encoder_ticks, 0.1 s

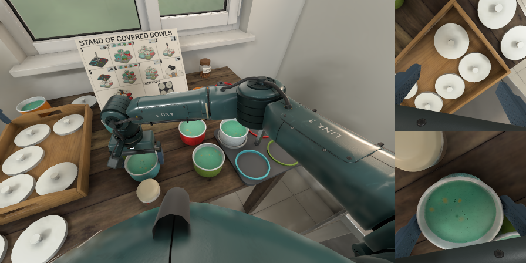R joints 82 -10 -97 73 -96 82 -97, 403 136 43, 0 0 -100, -1 100 0, 110. L joints 103 83 -83 107 -82 109 -103, 371 429 247, 0 0 -100, -78 63 0, 110. Torso joints 324. Base. Camera 108 -9 491, 67 -7 -74, -11 -99 0
2979,1936,943,2874,957,2984,941,110,3225,2987,1103,3265,1113,3287,872,110,324,0,0,2048

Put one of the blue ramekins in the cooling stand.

2980,1936,943,2874,957,2984,941,97,3225,2987,1103,3265,1113,3287,872,110,324,0,0,2048
